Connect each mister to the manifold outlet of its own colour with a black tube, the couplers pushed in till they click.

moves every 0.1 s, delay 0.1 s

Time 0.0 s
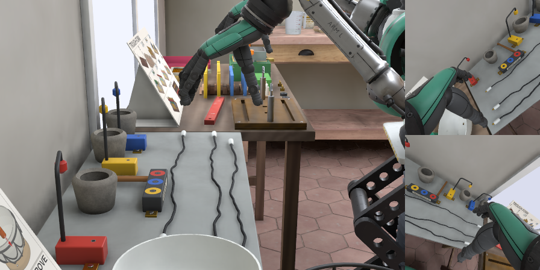C518 R525548576500600500402500518096t515488623i521606624m504606625r487607622l472604602e573513654 L508553477500600500598500481096t515512623i521394624m504394625r487393622l472396602e589560444

hold
Lm500502500
Li498500500m500519499r500511501l500502501
Li496500500m500544485r500542494l502524507
Li495500500m501556462r502564467l506554496
Lm502542456r503552448l507562468
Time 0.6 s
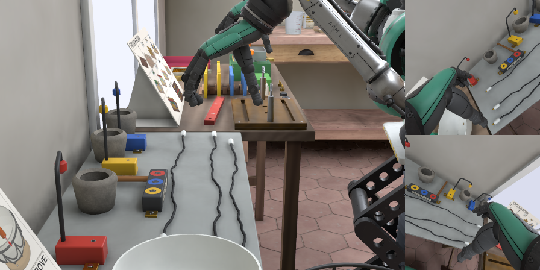C518 R525548576500600500402500518096t515488623i521606624m504606625r487607622l472604602e573513654 L508553477500600500598500481081t515512623i517394624m504438610r488436615l474421609e589560444

Li498500500m502519468r502525453l504539454
Ll502513465
Lm501502493l500500485
Lm500500495r500499497l501500497
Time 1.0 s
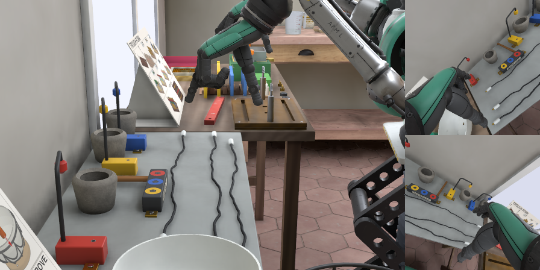C518 R525548576500600500402500518096t515488623i521606624m504606625r487607622l472604602e573513654 L508553477500600500598500481072t515512623i516395624m506457578r490460568l478462564e589560444

Rm500498500 Lr500500498l501500498
Ri498500500m500481499r500489501l500498501 Lr500499499l501500498
Ri496500500m500456485r500458494l502476507
Ri495500500m502444462r502436467l506446496 Ll500500498
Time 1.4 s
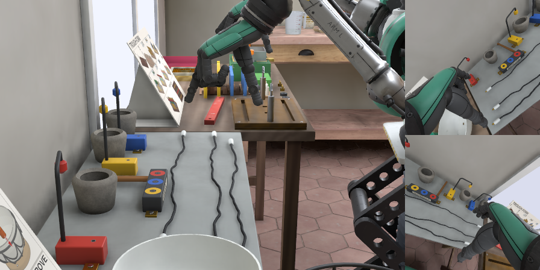C518 R525548576500600500402500518092t515488623i519606624m504585623r487591623l472598605e573513654 L508553477500600500598500481072t515512623i516394624m506456574r490460566l479462562e589560444

Rm502457456r503448447l507438468
Ri498500500m502481468r502475456l504461454
Rl502488462
Rm500499494
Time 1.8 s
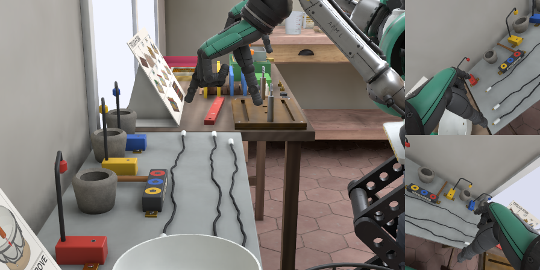C518 R525548576500600500402500518071t515488623i516605624m506544579r490539571l478539565e573513654 L508553477500600500598500481072t515512623i516394624m506456574r490459566l479462560e589560444

Rm500500495r500501495l501500494 Ll500499499
Rl500500498 B502502505
B508509519
B516517538
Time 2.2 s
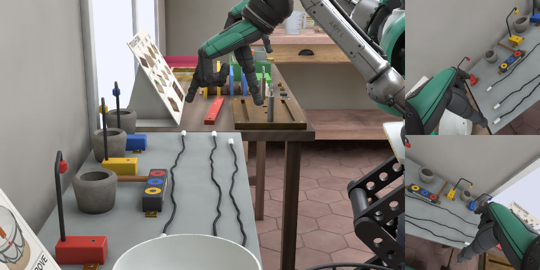C518 R525548575500600500402500518072t515488623i516605624m506544575r490540567l479539560e572513653 L509553476500600500598500482072t515512623i516394624m506456574r490459566l478461559e589560444

R497501496 B522525554
B525529563
B526531565
B525528561
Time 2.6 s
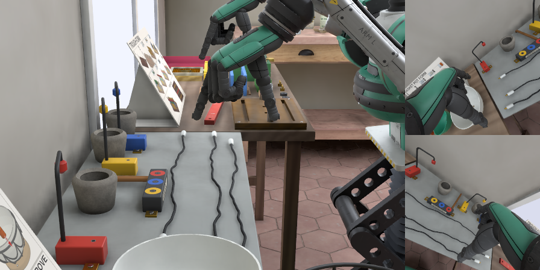C518 R512549545500600500400500500072t515488623i516605624m506544574r490540567l478539560e544513630 L514554444501600500600499500072t515512623i516394624m506456574r490459566l478461559e600560428

B520523550
B513515534
B506507516
hold
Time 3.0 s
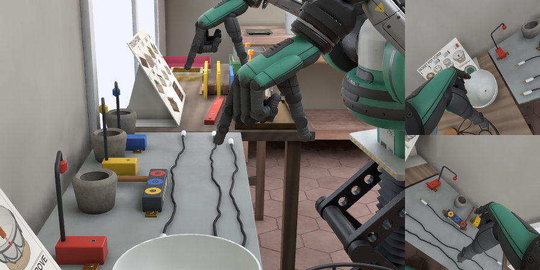C518 R507548525500600500401500489072t515488623i516605624m506544574r490540567l478539560e531513615 L520554426500600501599500511072t515512623i516394624m506456574r490459566l478461559e607560419

hold
hold
hold
hold
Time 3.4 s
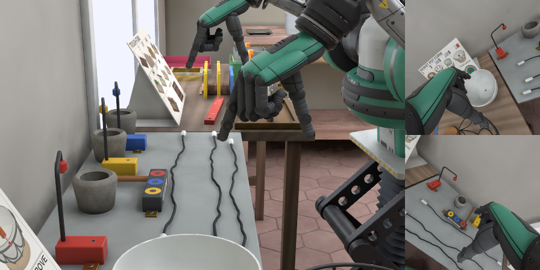C518 R508548527500600500401500489072t515488623i516605624m506544574r490540567l478539560e531513615 L521553427500600500599500511072t515512623i516394624m506456574r490459566l478461559e607560419

L500500499
hold
hold
hold
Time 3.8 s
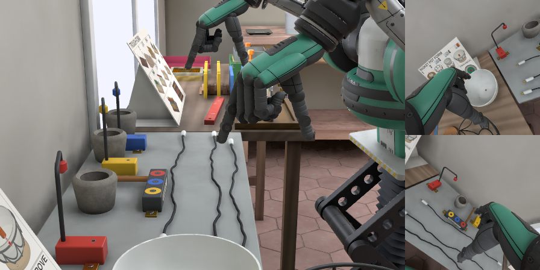C518 R508548527500600500401500489072t515488623i516605624m506544574r490540567l478539560e531513615 L521553427500600500599500511072t515512623i516394624m506456574r490459566l478461559e607560419

hold
Le496504501
Le490511503
Le483518506
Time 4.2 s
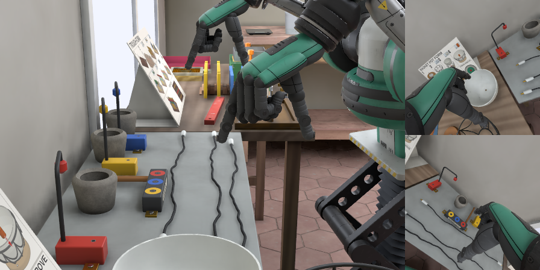C518 R508548527500600500401500489072t515488623i516605624m506544574r490540567l478539560e531513615 L521553427500600500599500511072t515512623i516394624m506456574r490459566l478461559e607561419

Le478520508
Le476521510
L500501500e475520511
Le481514509
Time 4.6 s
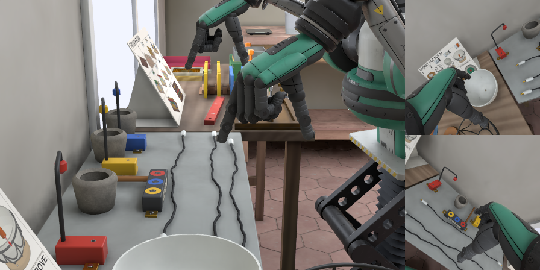C518 R508548527500600500401500489072t515488623i516605624m506544574r490540567l478539560e531513615 L521553427500600500599500511072t515512623i516394624m506456574r490459566l478461559e596571424

L500500501
hold
hold
hold
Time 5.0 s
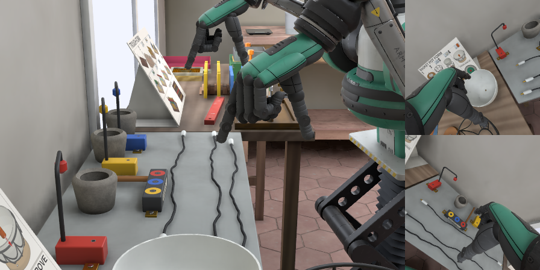C518 R508548527500600500401500489072t515488623i516605624m506544574r490540567l478539560e531513615 L521553427500600500599500511072t515512623i516394624m506456574r490459566l478461559e593572425

R495509493497501500500t500501500i500499500 L499493511t500499500i500501500e506488494
R489519485493502500500t500506502i499494502 L498485525t500494502i500506502e512472487
R484529477490502499500t500511501i500489501 L496477538t500489501i500511501e517453482
R482534474488502500500t500515501i500485501 L495474545t500485501i500515501e520436483
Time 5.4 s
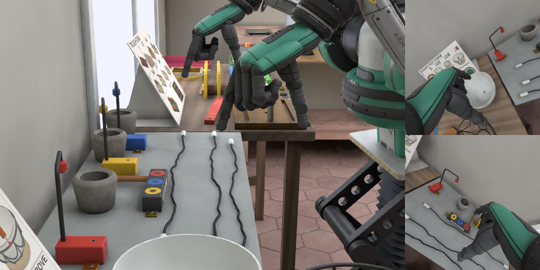C518 R504555521501600492400500491064t515493624i515600625m506544574r490540567l478539560e529517613 L520548436500600500599500511064t515507624i516400626m506456574r490459566l478461559e597561420

R484531476489502500500t500512500i500488500 L496476540t500488500i500512500e516440489
R487525480491502500500t500510500i500490500 L498482531t500490500i500511500e494472498
R488522482492502500500t500512500i500488500 L497485528t499488500i499512500e471500504
R486524480491502500500t500513500i500488500 L495482532t500487500i500512500e458503508
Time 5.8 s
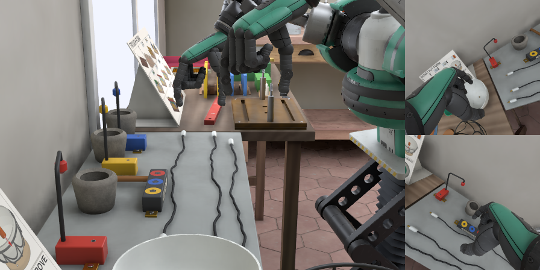C518 R498566511501598478400499493040t515508625i515584626m506544574r490540567l478539560e526524610 L519540450500600500599500511040t515492625i515417626m506456574r490459566l478461559e596548418

R482531476489503500500t500511500i500489500 L495477540t500489500i500511500e456493510
R480537472487503500500t500509500i500489500 L496475543t500491500i500511500e460484511
R480539470486503500500t500508500i500495500 L497479537t500492500i500505500e470481510
R481539470486503500500t500507500i500494500 L498486524t500496500i500505500e482486507
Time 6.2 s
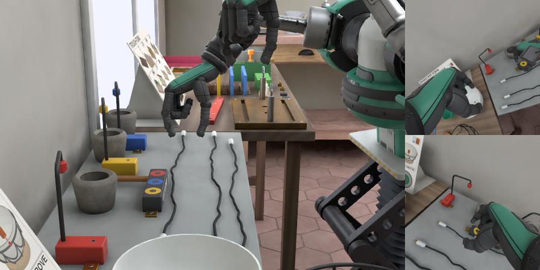C518 R490580500501593462400499497021t515521625i515571626m506543574r490540567l478539560e523534604 L517531466500600500599500511021t515479625i515430626m506456574r490459566l478461559e580543423

R483541470487503500500t501511498i501486497m500500499r500500498l501500499 L499493510t501488497i501515496m500500499r500500499l501500499
R485543471486503500500t500501500i500498500m501500500r500500499l501500500 Lt500499500i499502500m500500501r500501500l501500500
R489546473486504501500t500508498i500492498m500500499 Lt501492498i501507498m500500499r500500499
R493543478487503501500t499498501i499506501m500500501 Lt499502501i499494502m500500501r500500501
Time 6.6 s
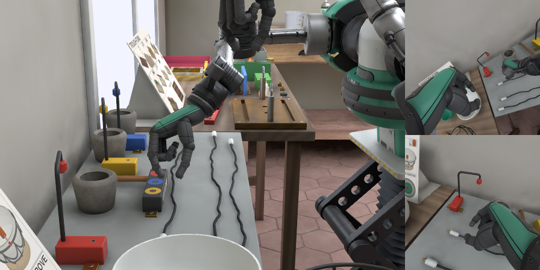C518 R485595489500585448400500501011t516527624i516564625m506543574r490540566l479539559e523544599 L517530469500600500599500511011t515473624i515437624m506456574r490460566l479461559e577541424

R497535484490503500500 Lt500501501
R499523490493502500500 Li499495501
R500510495t500498500
L501500500
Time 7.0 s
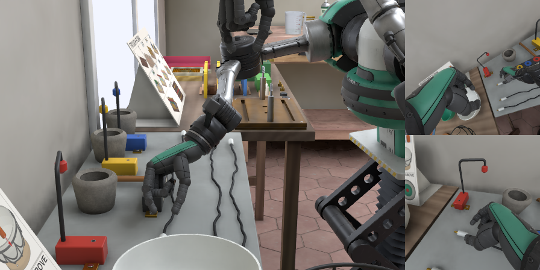C518 R484608482498578437400500504014t515526625i515568625m506543575r490540566l479539560e524556594 L517530469500600500599500511015t515474625i515433625m506456575r490460567l479461559e578541424

Lr500500499
hold
R500504497
R499513489500499500500
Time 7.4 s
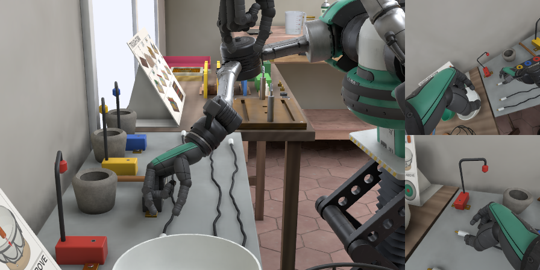C518 R483608481498578437400500504015t515526624i515568625m506543575r490540566l479539560e525557593 L517530469500600500599500511015t515474625i515433625m506456575r490460566l479461559e578541424

R498521485
R498525487499499500500
R499522493
R500514498
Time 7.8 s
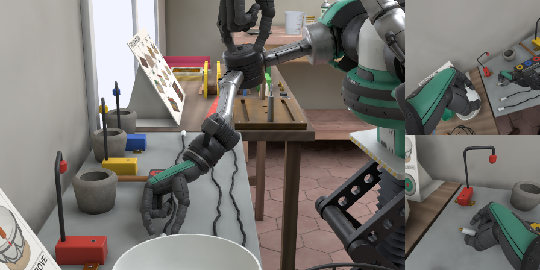C518 R483617476499577437400501503015t515526624i515568625m506543575r490540566l479539560e527562588 L517530468500600500599500511015t515474625i515432625m506456575r490460566l479461559e578541424

R501506500
hold
R500502500
R500502500501500500500
Rt498499500
hold
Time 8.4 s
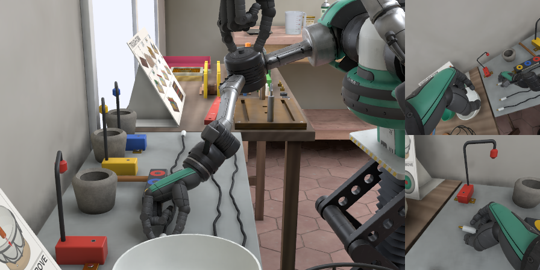C518 R483618476499578437400500502014t516526624i515568625m506543575r490540566l479539560e527562587 L517530469500600500599500511015t515474625i515432625m506456575r490460566l479461559e578541424

hold
R500501500
Rt497499500
Ri499500500
hold
Rt497499501
hold
Rt499504500i500496500
Rt499505500
Rt499506499i500495500
Rt499506500i500495500
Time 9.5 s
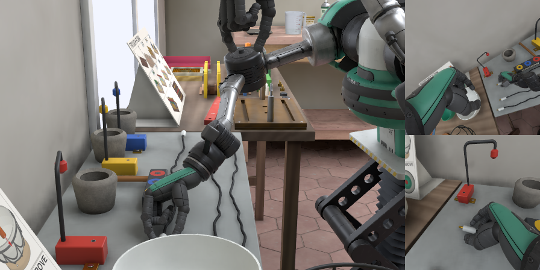C518 R483618476499577437400501502011t516528625i515565625m506543574r490540566l479539560e527562587 L517530469500600500599500511015t515474625i515432625m506456575r490460566l479461559e578541424

Rt499506500i501495500
Ri501495500
Rt499506500i501495500
Rt499504499i500497499
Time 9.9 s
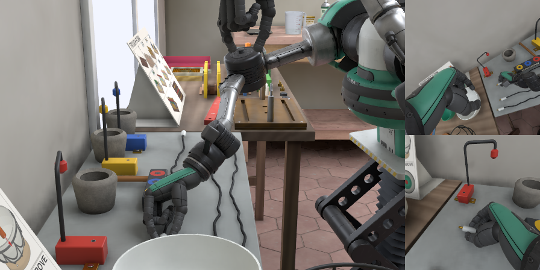C518 R483618476499577437400500502004t516533625i516560626m506543574r490540566l479539560e527562587 L517530469500600500599500511015t515474625i515432625m506456575r490460566l479461559e578541424

Rt499509497i501492497m500500498r500500499l500500499
Rt500514495i502487495m500500497r500500497l500500497
Rt500515494i502486495
Rt500516494m500500497r500500497l501500497
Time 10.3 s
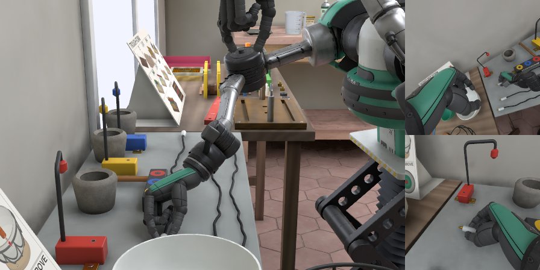C518 R483618476499578437400500502002t517535625i516559625m506544572r490540564l479539558e527562587 L517530469500600500599500511015t515474625i515432625m506456575r490460566l479461559e578541424

Rm500500497r500500497l501501498
Rm500500497l501501498
Rm500500497r500500497l500500498
R499498501m500500497l500500498
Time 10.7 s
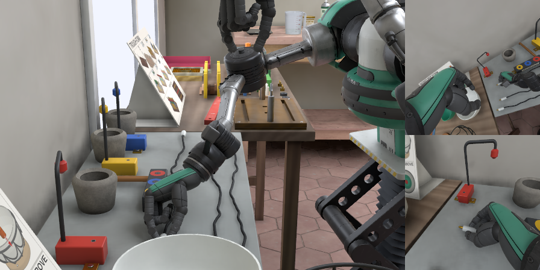C518 R483618476499578437400500502001t517535624i516559625m506544569r490540561l479540555e527562587 L517530469500600500599500511015t515474625i515432625m506456575r490460566l479461559e578541424

R499493501t499515495m500500497r500501497l500500498
R500483501501499501500t500512496i502488496m500500497l500501498
R501472502504497502500t500508498i502492498m500500497r500501498l500501498
R501467503507495504500t500506498i501493498m500501498r500501499
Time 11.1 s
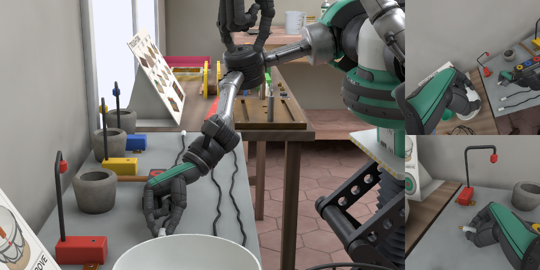C518 R483614476499578438400499501001t516535624i516559625m507544566r490541558l479540552e526561588 L517530469500600500599500511015t515474625i515432625m506456575r490460566l479461559e578541424

R500470503511493507500t500507498r500502499l500501500
R500476503513492508500t500507498
R500479502514491509500m500500501r500501500
R501480503514491509500
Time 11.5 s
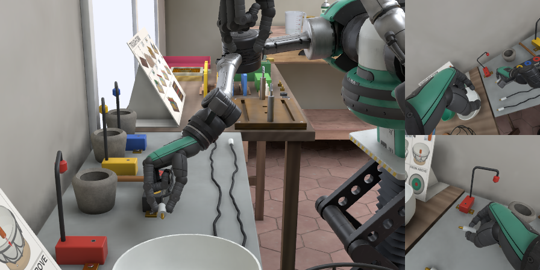C518 R483603478496587451401490491003t516535624i516560626m507545564r490543557l478542552e524551588 L517530469500600500599500511015t515474625i515432625m506456575r490460566l479461559e578541424

R502480504515491509500r500500501
R502480506515491509500
R502482508514491509500
R502484510514491508500
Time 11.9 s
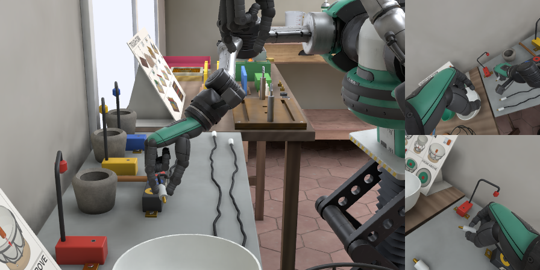C518 R483595481488595471406480473003t516535624i516560626m507545565r490543558l478542552e524539586 L517530469500600500599500511015t515474625i515432625m506456575r490460566l479461559e578541424

R502486512514491508500
R503488514514491509500
R504491515514491509500
R505494516514491509500
